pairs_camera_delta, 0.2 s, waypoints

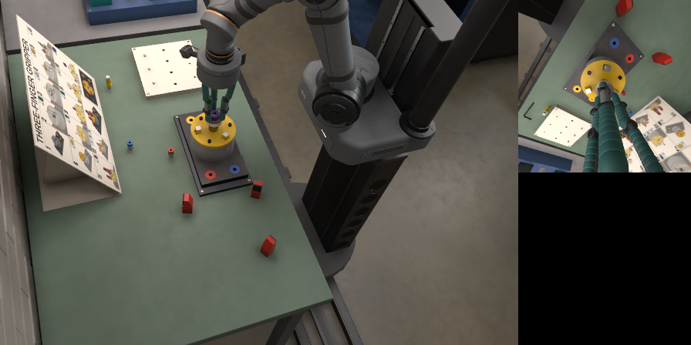R -114 -153 1273, -13 56 82, 22 82 -52, 26. Base. Camera 1138, 12 -56 -82

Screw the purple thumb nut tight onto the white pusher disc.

position x=+0 y=+0 z=+1 rotation rx=-2.6 ry=+12.0 rz=+17.8 grip=+14 | base forward=+0 left=+1 turn_left=+0.0
